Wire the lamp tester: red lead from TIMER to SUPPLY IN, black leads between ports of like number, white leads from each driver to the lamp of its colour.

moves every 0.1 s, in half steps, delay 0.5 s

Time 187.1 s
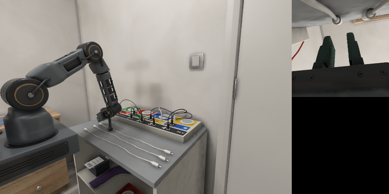C511 R419576477434550557435500424026e434472424

R500510500
hold
hold
R500500500498500499478
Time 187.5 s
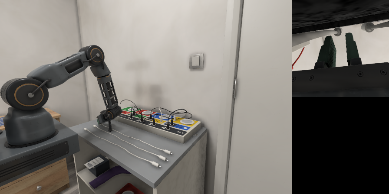C511 R419581477434550557435500424022e435475426

hold
R501500498500500500500
hold
hold
hold
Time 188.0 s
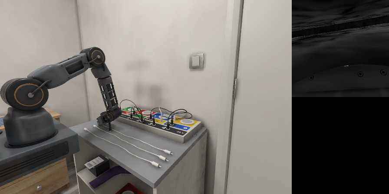C511 R419583477434550557435500424022e436477427

hold
hold
R501478498
R505452496
